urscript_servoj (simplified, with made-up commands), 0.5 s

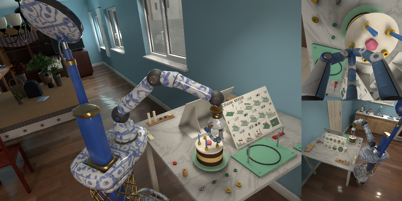R joints 70 44 -11 73 9 63 -125, 196 -548 182, 0 -1 -100, 73 68 0, 3, tips 0 -9 146, 9 6 146, -7 5 146. Torso joints 584. Base. Camera -691 -815 876, 73 55 -41, 54 -83 -16
servoj([1.2147, 0.7608, -0.1914, 1.2786, 0.1505, 1.1074, -2.1743])
rq_move(250)
set_thumb([0.000, -0.009, 0.146])
set_index([0.009, 0.006, 0.146])
set_middle([-0.007, 0.005, 0.146])
set_torso([0.584])
set_base([0.000, 0.000, 0.0000])

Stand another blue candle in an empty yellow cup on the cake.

servoj([1.2148, 0.7601, -0.1915, 1.2778, 0.1503, 1.1090, -2.1741])
rq_move(243)
set_thumb([0.000, -0.010, 0.146])
set_index([0.011, 0.006, 0.146])
set_middle([-0.008, 0.005, 0.146])
set_base([0.000, 0.000, 0.0007])
